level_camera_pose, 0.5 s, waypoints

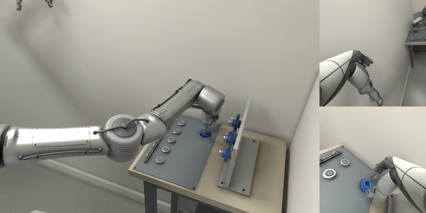R 194 712 854, 0 100 0, 33 0 94, 38, tips 14 23 134, 26 78 135, 7 78 135, -11 43 71. L -526 307 1158, 0 100 0, -87 0 -50, 104, tips 9 10 133, 25 -112 135, 6 -113 135, -11 -113 131. Base. Camera 758, 0 58 81, 100 0 0
R549678464500600500533500594038t500500500i500500500m500500500r500500500 L368577540500600500413500450104t500500500i500500500m500500500r500500500 B500500500

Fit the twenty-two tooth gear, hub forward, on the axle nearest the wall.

R548683464500600500532500595021t502508501i500492500m500490500 L369577540500600500413500450104
